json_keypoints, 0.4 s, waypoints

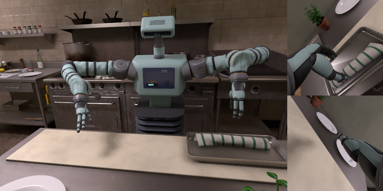R 526 -282 97, 24 9 -97, 91 32 25, 23, tips 46 87 62, 22 120 82, 3 126 89. L 458 329 169, -14 0 -99, -99 1 14, 56, tips 12 -5 105, 18 -73 106, 3 -74 105. Base. Camera 1187 98 477, -93 -17 -32, -16 99 -4
{"right": {"points": [497.3, -292.2, 213.0, 505.9, -288.8, 91.4, 545.6, -274.9, 102.4], "thumb": [46.4, 87.1, 62.4], "index": [22.2, 120.1, 81.6], "middle": [3.4, 126.3, 89.0]}, "left": {"points": [474.8, 328.4, 287.9, 419.9, 328.9, 174.6, 495.1, 328.3, 163.7], "thumb": [12.3, -5.0, 104.7], "index": [17.8, -73.5, 105.7], "middle": [3.1, -73.7, 105.5]}, "base": [0.0, 0.0, 0.000]}

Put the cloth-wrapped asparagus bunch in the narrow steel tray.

{"done": true}
